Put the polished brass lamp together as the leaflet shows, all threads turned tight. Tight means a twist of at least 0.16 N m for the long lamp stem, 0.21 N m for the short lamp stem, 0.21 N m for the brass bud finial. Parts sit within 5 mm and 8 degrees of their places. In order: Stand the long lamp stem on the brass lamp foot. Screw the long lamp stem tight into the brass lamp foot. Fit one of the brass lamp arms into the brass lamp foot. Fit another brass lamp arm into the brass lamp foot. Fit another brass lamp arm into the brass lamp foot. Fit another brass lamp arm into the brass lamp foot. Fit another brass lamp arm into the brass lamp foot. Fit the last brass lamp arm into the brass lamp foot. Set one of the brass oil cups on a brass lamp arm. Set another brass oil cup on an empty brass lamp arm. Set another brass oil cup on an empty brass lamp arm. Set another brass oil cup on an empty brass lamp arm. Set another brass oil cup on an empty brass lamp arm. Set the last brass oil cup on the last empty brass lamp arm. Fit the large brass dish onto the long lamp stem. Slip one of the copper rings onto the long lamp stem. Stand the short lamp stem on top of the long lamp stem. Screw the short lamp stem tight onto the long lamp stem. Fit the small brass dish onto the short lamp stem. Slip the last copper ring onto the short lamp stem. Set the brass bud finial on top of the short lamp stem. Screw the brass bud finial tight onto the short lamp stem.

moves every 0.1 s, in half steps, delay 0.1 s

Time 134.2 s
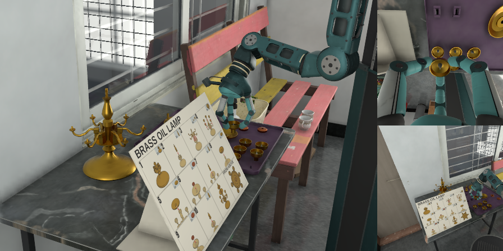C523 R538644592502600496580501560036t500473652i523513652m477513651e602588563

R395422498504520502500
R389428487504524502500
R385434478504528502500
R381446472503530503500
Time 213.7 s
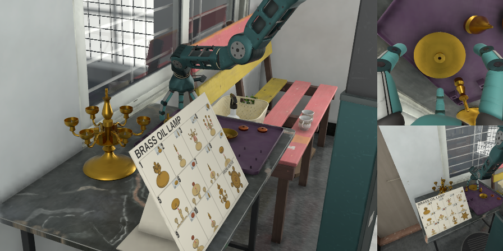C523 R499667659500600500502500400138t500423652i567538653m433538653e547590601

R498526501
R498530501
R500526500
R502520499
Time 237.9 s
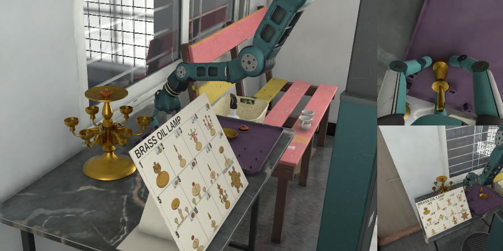C523 R488676635500600500592500461036t500474652i523513652m477513652e554596591

Rt500503500i496498499m503498499
Rt500510495i486492493m514492492
Rt500522487i472484480m529484479
Rt500531479i463479469m537479468
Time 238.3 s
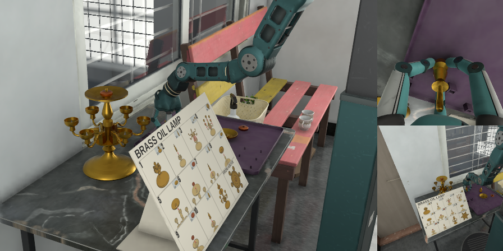C523 R488676635500600500592500461024t500480652i518510651m483510652e554596591

Rt500529481i465480471m536479470
Rm536479470
Ri466480473
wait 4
R500490500e500492500
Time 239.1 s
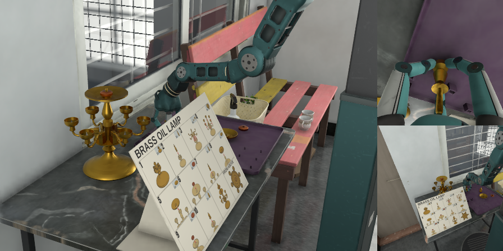C523 R488676635500600500592500461021t500482650i517510650m483510651e554596591

R500476500e500478500
R500462500e500464500
R502448499e502460499
R502444499e504458498
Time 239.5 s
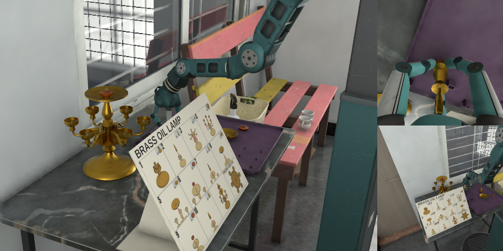C523 R488672635500600500592500461021t500482650i517510650m483510651e555592591

R500450500e502458499
R500456500e498458501
R500458500e498458501
R500458500e498458501
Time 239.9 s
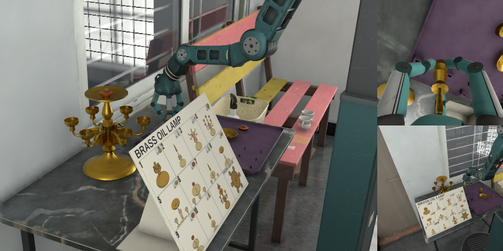C523 R488661635500600500592500461021t500482650i517510650m483510651e555583591

R500464500e496456502
R500474500e495460504
Re497480504
hold
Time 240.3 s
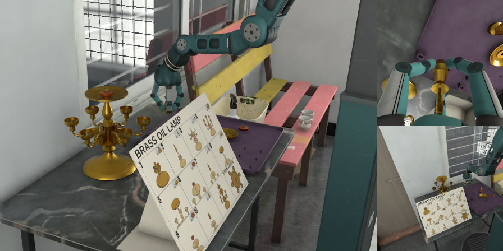C523 R488653635500600500592500461021t500482650i517510650m483510651e554573591

hold
R500498500
hold
R496490493499494498500
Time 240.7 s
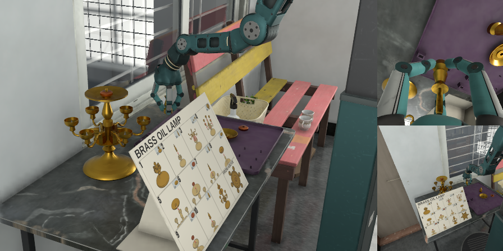C523 R488653635500600500592500461021t500482650i517510650m483510651e554573591

R486470476496478497500
R472446456496458497500
R464424435496438497500
R455408422496422497500i465482473m536478469
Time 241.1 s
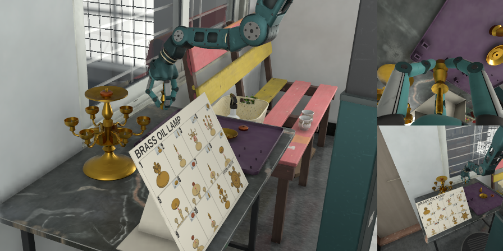C523 R484646628502600499598498483021t500482650i517510650m483510651e554573590

R450404416497410499500i465482473m536478469
R443406412497404499500i465482473m536478469
R439410412498404501500i465482473m536478469
R433414410496406502500i465482473m536478469
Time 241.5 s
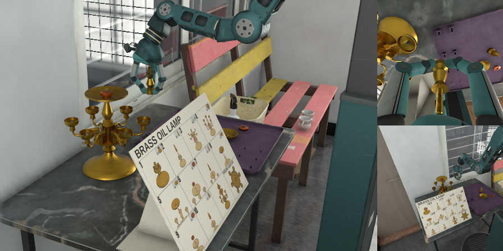C523 R473626610503600500588497547021t500482650i517510650m483510651e548571589

R428420408496408502500i465482473m536478469
R425424407496414502500i465482473m536478469
R423432406498422501500i465482473m536478469
R430452416498436501500i465482473m536478469
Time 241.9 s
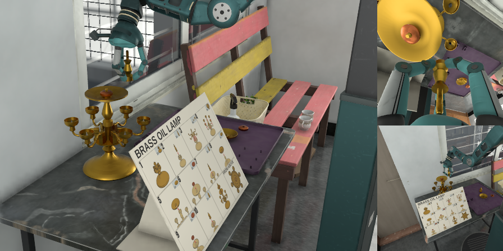C523 R458609591501600501540499591021t500482650i517510650m483510651e530560588

R450488440496458502500i465482473m536478469
R473512464496478502500i465482473m536478469
R489512487498492501500i465482473m536478469
Ri465482473m536478469
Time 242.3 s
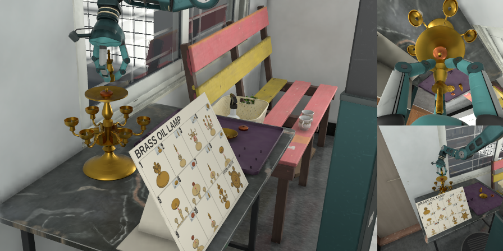C523 R448608579501600500513500599021t500482650i517510650m483510651e516547584

Ri465482474m536478469
Ri465482474m536478469
Ri465482474m536478469
Ri465482474m536478469
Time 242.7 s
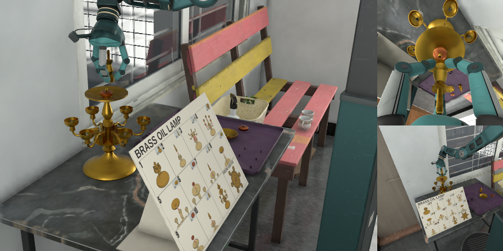C523 R448608579501600500514500599021t500482650i517510650m483510651e515546584

R496504497i465482473m536478469
R491512495t499527483i465482473m536478469
R490516494i465482473m536478468
R491516495i465483473m536478468
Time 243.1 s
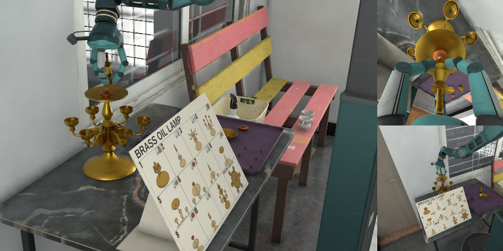C523 R447610578501600500514500599021t500482650i516510650m483510651e514545584

R495514498i465483474m536478469
R500510500t499527482i465483473m536478469
R503508501t499527482i465483473m536478469
R503506501t499527483i465483474m536478469
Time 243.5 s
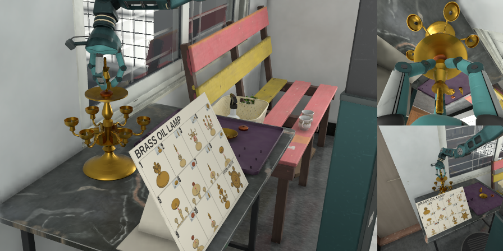C523 R446613578501600500514500599021t500482650i517510650m483510651e512542584

R500506500t499527483i465483474m536478469
R500508500t499527483i465483474m536478469
Rt499527483i465483474m536478469
Rt499527483i465483474m536478469
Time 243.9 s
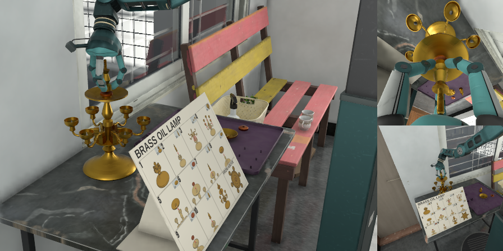C523 R446614578500600500514500599021t500482650i517510650m483510651e511541584

Rt499527483i465483474m536478469
Rt499527483i465483473m536478468
Rt499527483i465483473m536478468
R501502502500514500500t499527483i465483473m536478468
R501502502500536500500t499527483i465483474m536478469
R501502502503568501500t499527483i465483474m536478469
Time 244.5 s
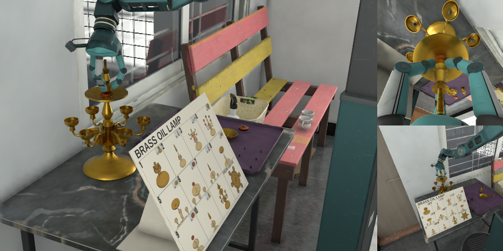C523 R446614578501600500521500598021t500482650i517510650m483510651e512543584

R501502502502598499500t499527483i465483474m536478468
R501502502500616500500t499527483i465483474m536478468
R503502501501620502500t499527483i465483474m536478468
R502502499501608502500t499527483i465483474m536478468
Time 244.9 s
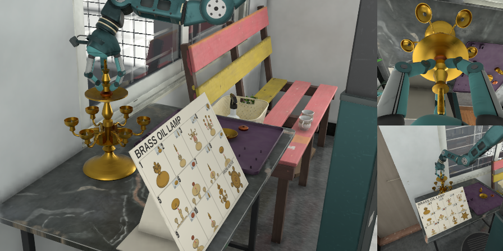C523 R446614578501600500581499559021t500482650i516510650m483510651e524556580

R502502499501590502500t499527483i465483474m536478468
R502502499501558502500t499527483i465483474m536478468
Rt499527483i465483474m536478468
Rt499527483i465483474m536478468
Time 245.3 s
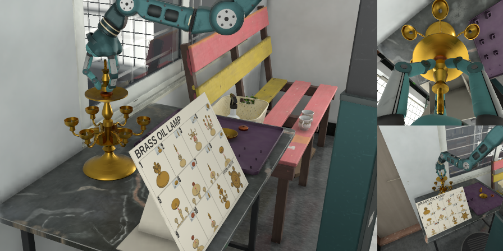C523 R446614578500600499600500508021t500482650i517510650m483510651e529562575

Rt499527483i465483474m536478468
Rt499524486i469485479m532480474
Rt500510495i486493493m515490492
R502500499t500499500i500500501m500500501
Rt500499500i501500500m499500500
R502502499499496498500t500499500i501501500m499501500
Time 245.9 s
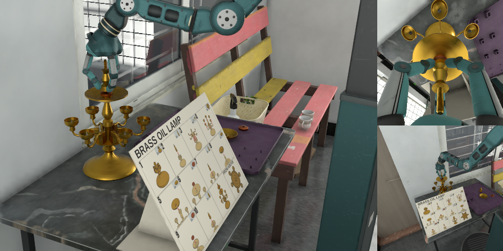C523 R446614578500600500600500508025t500480651i518510651m482510652e530562575

R500502500503462487500t500499499i501501499m499501499
R497500499509420473500
R494496496515398468500t500500499
R495494494519392471500
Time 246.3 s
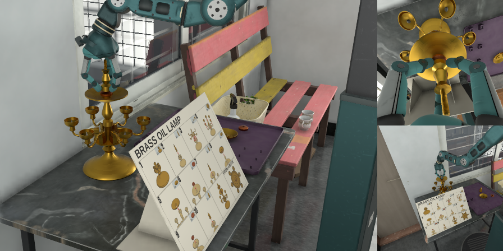C523 R447615578512599507588486545028t500477650i519511651m481511651e523557576

R499494494514390482500
R503496496506388495500
R504498500500388500500
R504498500498390501500t500501500
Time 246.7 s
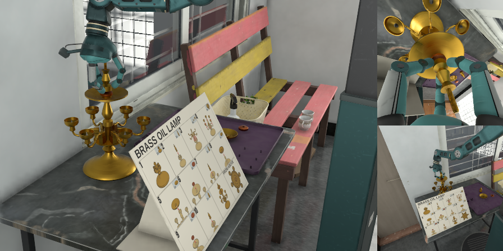C523 R446614578508596526525472593030t500477650i520512651m480511651e512543575

R505500502500390500500
R504502503500390500500
R503500501499390498500
R504500503499390498500
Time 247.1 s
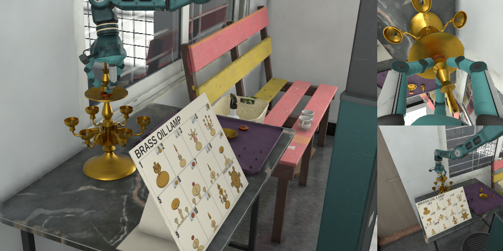C523 R447614578486596523449473582029t500478650i520512651m480511651e511542575

R504500503500388500500
R502498504500388500500
R500498504502390499500
R500500504502390499500
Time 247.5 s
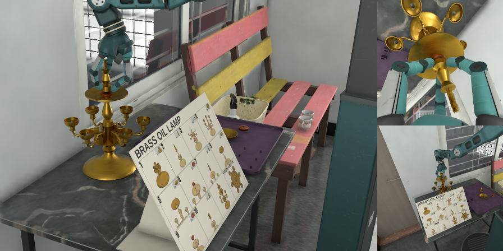C523 R447614578473596505405473517029t500478650i520512651m480511651e510541575

R499500503500388500500
R499500503500388500500
R499500503500390500500
R496500502500390500500
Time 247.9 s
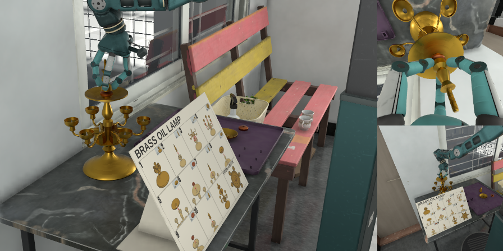C523 R447614578478596484423473442029t500478650i520512651m480511651e510541574

R496500502501388502500
R496500500501388502500
R497502499502390499500
R496500497502390499500
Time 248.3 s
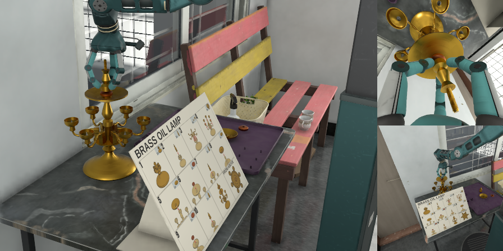C523 R446614579497596473491472404029t500478650i520512651m480511651e512543574

R496500497501390502500
R496500497499388503500
R496500497500390500500
R496500497500394500500
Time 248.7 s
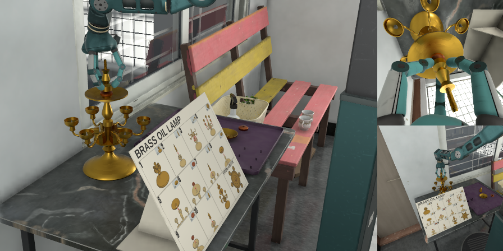C523 R446614578518596480565473429029t500478650i520512651m480511651e512544574

R497500499499428503500
R500500500499470503500t500501500
hold
hold
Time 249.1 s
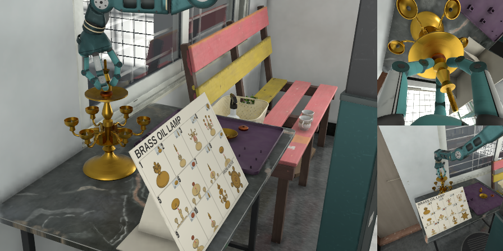C523 R446614578524596489589473463029t500478650i520512651m480511651e513545574

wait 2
Rt500500502i500500502m501499502
R500500500500502500500i499499502
Rt500501501m502499501
R501500502500510500500t500497500i496498500m505497500
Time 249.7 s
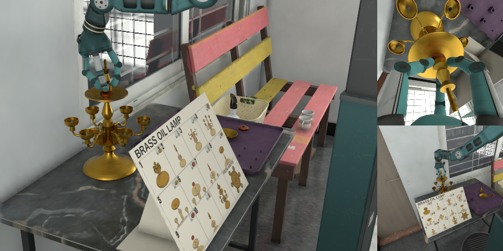C523 R446614578524596489589473462029t500478652i520512653m481511653e513545574

R504502503499550498500t500502499i497498498m504498498
R504502503499592498500t500507497i491495495m510494495
R502500504502612499500t500513495i486492492m515491491
R504500503502618499500t500514494i485491492m516491491
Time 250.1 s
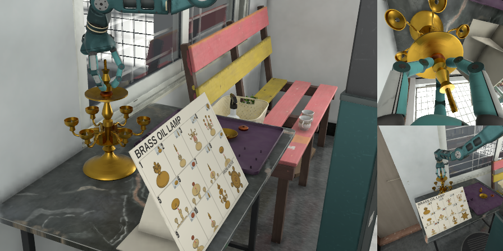C523 R446614578517596478562472427026t500478652i518511652m482510652e513545574

R505500502500620500500t500513495
R505498502500620500500
R506498499499620498500
R506498499499618498500
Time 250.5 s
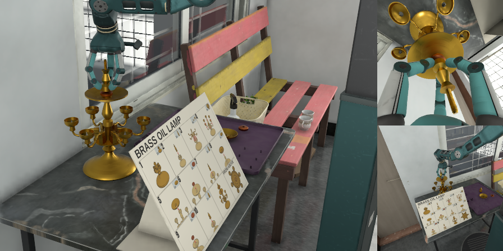C523 R446614578494596473482473406025t500479652i518510652m483510652e512544574

R505498497499618498500
R505498496499620498500
R505498496500620500500
R503498496500618500500
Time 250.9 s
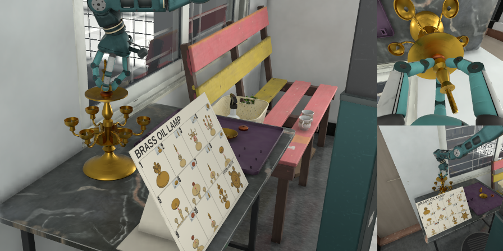C523 R447614578476596488415473455025t500479652i518510652m483510652e511542574

R502498495498618501500
R500498496498618501500
R498498496498618501500
R498498496498620501500
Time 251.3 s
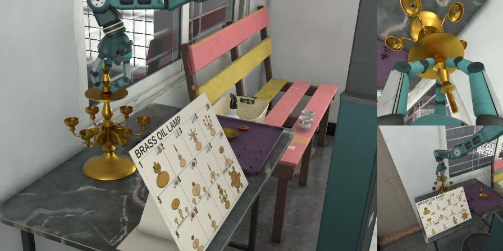C523 R447614578475596511411473537025t500479652i518510652m483510652e510541574

R496498497498620501500
R496500497498618501500
R495498498500620500500
R495498498500620500500
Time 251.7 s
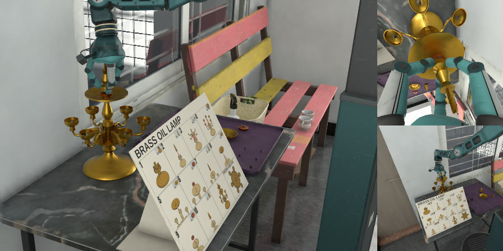C523 R447614578493596526473473592025t500479652i518511652m483510652e510541575

R496498500501618502500
R496498502501618502500
R495500503501620502500
R495500504501620502500
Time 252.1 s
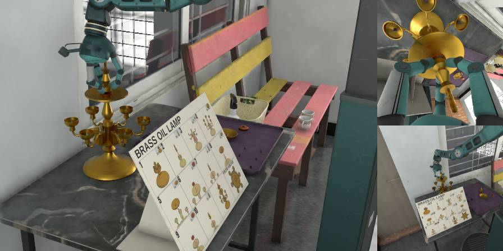C523 R446614578517596522555473579025t500479652i518511652m483510652e512543575

R497498504501618502500
R497498504501610502500
R497500504501568502500
R498498501502524499500
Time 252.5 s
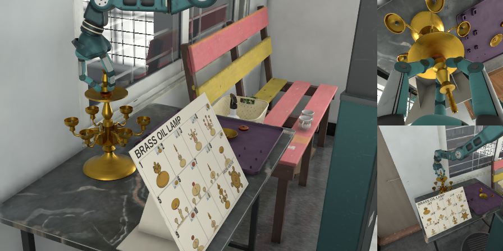C523 R446614578526596503595473514025t500479652i518511652m482510652e513545575

R500498500502504499500
hold
Rt500513494i485492493m516492492
Rt500510496i488494495m512494494
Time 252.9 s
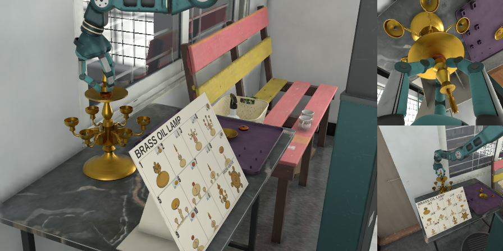C523 R446614578526596502596474509025t500479652i518511652m482510652e513545575

Rt500503499i496498499m504498499
R500498500500498500500t500499500i501500500m499500500
Rt500499500
R500500500499490498500t500498499i501501499m499501499
R501500497499450498500t500498499i502501499m499501499
R503500496500408500500t500497500i503501500m498501500
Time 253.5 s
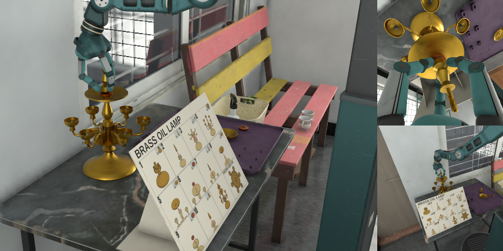C523 R446614578526596503596473513029t500477652i520512652m480511652e513545575

R505502496500388500500t500498500i502501500m498501500
R505500496500382500500m497502500
R504500498500380500500t500499500i501501500
R504500498500380500500t500499501i501501501
